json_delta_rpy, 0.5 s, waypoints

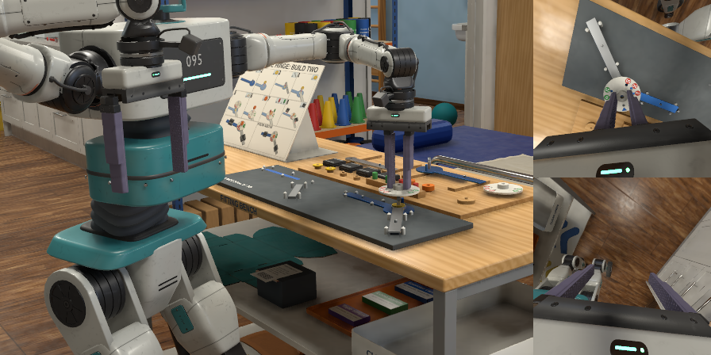R 303 -319 239, 0 0 -100, 0 -100 0, 128. L 412 351 77, 0 0 -100, -99 -11 0, 24. Base. Camera 1107 -1222 522, -53 81 -24, 84 54 -4

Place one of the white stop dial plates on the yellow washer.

{"left": {"position": {"x": -0.8, "y": -1.1, "z": -6.6}, "rotation": {"roll": -0.1, "pitch": 0.0, "yaw": 0.0}, "grip": 0.00}}
